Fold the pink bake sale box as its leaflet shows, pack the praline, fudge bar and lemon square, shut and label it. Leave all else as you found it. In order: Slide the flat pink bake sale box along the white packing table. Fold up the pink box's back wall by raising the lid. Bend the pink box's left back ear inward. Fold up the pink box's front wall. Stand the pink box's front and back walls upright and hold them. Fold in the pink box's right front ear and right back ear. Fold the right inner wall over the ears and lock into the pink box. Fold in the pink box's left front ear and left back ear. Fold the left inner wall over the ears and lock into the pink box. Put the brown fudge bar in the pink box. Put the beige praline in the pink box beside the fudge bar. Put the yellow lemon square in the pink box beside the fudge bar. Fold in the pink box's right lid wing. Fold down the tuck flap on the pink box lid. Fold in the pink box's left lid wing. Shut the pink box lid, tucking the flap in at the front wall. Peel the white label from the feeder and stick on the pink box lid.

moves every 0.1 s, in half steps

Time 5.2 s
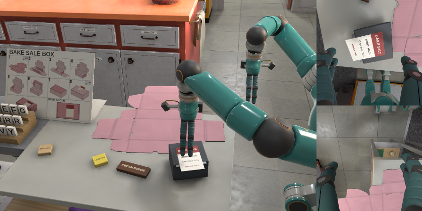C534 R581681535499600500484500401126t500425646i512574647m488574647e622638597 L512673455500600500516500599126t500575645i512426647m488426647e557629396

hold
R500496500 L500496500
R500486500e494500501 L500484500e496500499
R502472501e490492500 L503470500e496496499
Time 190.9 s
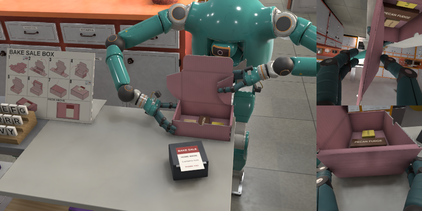C534 R508704524588541475473500404126t500420642i512581642m488580643e441655607 L554672530412542520482508402066t500543651i512460651m488459650e679652526

R502500501500500500500 L509502484497506500500t500555478i500452487m500453487
Re502508504 L514500483497504500500t500529484i500469486m500470486
Rt500524507i500484506m500483506 L521500485499502502500t500511493
L525500486499502502500
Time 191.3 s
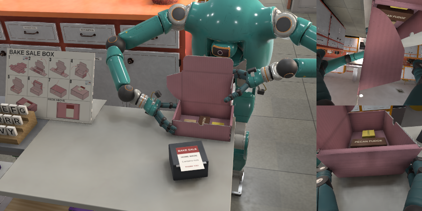C534 R508704524588541475473500404126t500421642i512581642m488580643e441656608 L557672527412542522479507403126t500594633i512408636m488409635e681652528

R501500498500500503500 L527500490
R501500498501500506500 L529500494t500499500i500499499
R498500499501500506500 L533502495t500500499
R498500499503500507500 L538502495501500498500t500501500e530480527
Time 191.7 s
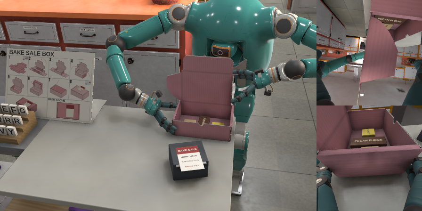C534 R508704524587544476473500404126t500421642i512582641m488580643e441655607 L563672525412542522478506403126t500594632i512406634m488406634e686651532

R498500499503500507500 L543502492505496496500t500501500e529472528
R497500500503500507500 L544504487514490491500e530466527
R497500500501500508500 L540510482526482484500e523456519
R498502499501500508500 L531512473540472475500e509446504
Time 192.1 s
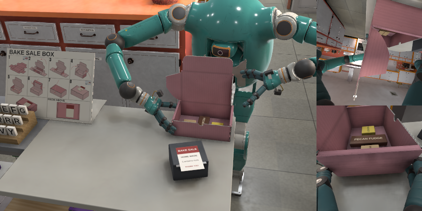C534 R508705523584549477473500404126t500422642i512582641m488580643e440653607 L572674523413546521486518403126t500595632i512406634m488406634e692643538

R498502499501500506500 L523516468552464469500e500442493
R498502499502500504500 L520518465556462466500
L520518465556460466500
L519518467556460466500
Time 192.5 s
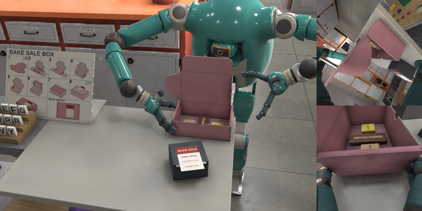C534 R508705523583552477473500404126t500422642i512582641m488580643e440651606 L578677515420557518520554418126t500595632i512406634m488406634e691634536

L517520470558458468500
L511522474557456472500
L506524477558452478500
L504524481556450481500
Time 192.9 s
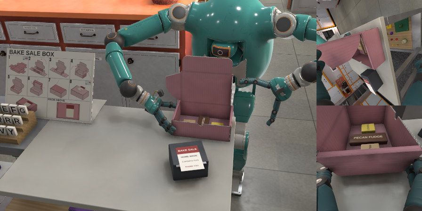C534 R508705523583552477473500404126t500422642i512582641m488580643e440651606 L580682510426565520554574460126t500595632i512406634m488406634e689633532

L504524481556450481500e494496491
L502524480556448481500e494494491
L501524481557448482500
L500522483556448484500
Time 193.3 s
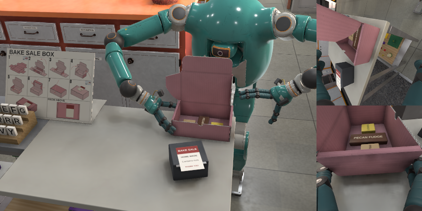C534 R508705523583552477473500404126t500422642i512582641m488580643e440651606 L581687506427566519568573508126t500595632i512406634m488406634e687633530

L494528488558450485500
L485526494560452489500
Ri500482507m500482506 L473528500563452491500
L464528506562454493500
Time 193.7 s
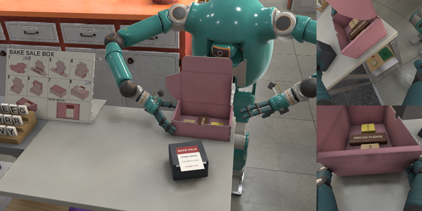C534 R508705523583552477473500404126t500422642i512582641m488580643e440652606 L578693504426563522559546566126t500595632i512406634m488406634e684638527

L460530511562456496500e480524483
L460528511558456498500e482524487
L466524510551460497500
L477518508538472498500
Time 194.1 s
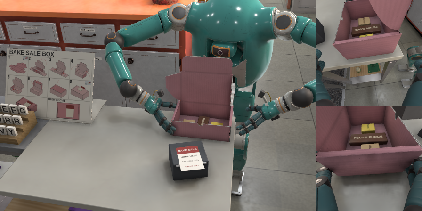C534 R508705523583551477473500404126t500422642i512582641m488580643e440651606 L570699507420555523534510594126t500595632i512406634m488406634e680643524

L485510504523484499500
L492506501510492500500
hold
hold
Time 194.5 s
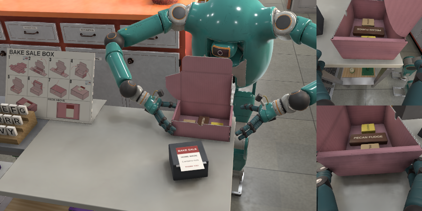C534 R508705523583552477473500404126t500422642i512582641m488580643e440651606 L567701507418553522526500597126t500595632i512406634m488406634e679645524

hold
hold
hold
L501498498
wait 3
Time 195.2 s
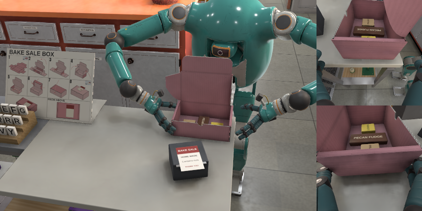C534 R508705523583552477473500404126t500422642i512582641m488580643e440651606 L568700507418553522526500597126t500595632i512406634m488406634e680645524

L490504503500500503500
L481510506503500507500
L470518508503498512500
L463522508504498518500
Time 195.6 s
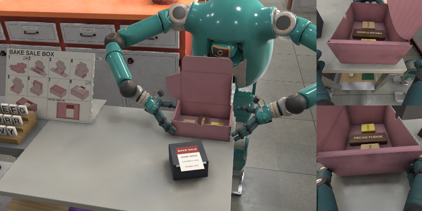C534 R508705523583552477473500404126t500422642i512582641m488580643e440651606 L563703508415547523526500597126t500595632i512406634m488406634e678650524

L467522508504498515500
L477514505503498510500
L488506503
L496502502500500503500
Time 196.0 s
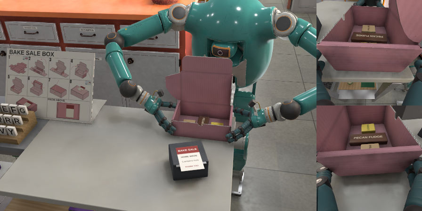C534 R508705523583552477473500404126t500422642i512582641m488580643e440651606 L558705509412541523525500597126t500595632i512406634m488406634e675658524

hold
hold
R502500501500498500500t500517506i500486506m500487505 L498500499t500495504i500504502m500505503
R502500501500496497500t500505502i500495502m500496502 L496500499t500494505i500505503m500505504
